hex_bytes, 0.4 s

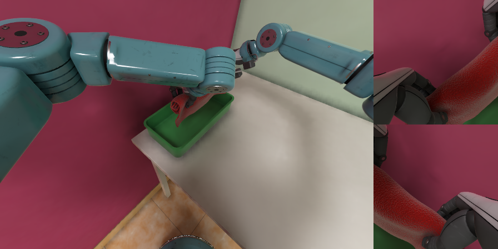R 116 329 496, -16 99 4, -68 -14 72, 20, tips 16 29 125, 21 64 126, 4 64 125. L -8 330 376, -3 99 16, 68 14 -72, 19, tips 14 -31 124, 21 -64 125, 4 -65 125. Base. Head 0 50. Camera 1292, 0 77 64, 100 0 0

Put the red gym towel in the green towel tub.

800800800800800800D50800800800800800800800800800800800800800800800F6A8008008008008008008008008008A887A8D3800800
